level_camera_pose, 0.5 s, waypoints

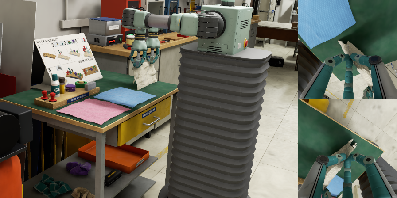R 44 454 2144, 0 100 0, 88 0 -48, 0, tips 0 -12 144, 6 4 143, -4 3 142. L -32 448 1993, 0 100 0, -88 0 48, 3, tips 0 18 144, 5 2 145, -5 3 144. Base. Camera 1382, 2 31 95, 100 -6 0
R511614786500600500588500452000t500500500i500500500m500500500 L492612748500600500412500548003t500500500i500500500m500500500 B500500500

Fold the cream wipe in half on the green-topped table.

R509609787500600500588500452001t500513493i484491489m516490488 L490608749500600500412500548015t500486493i476509482m523507485
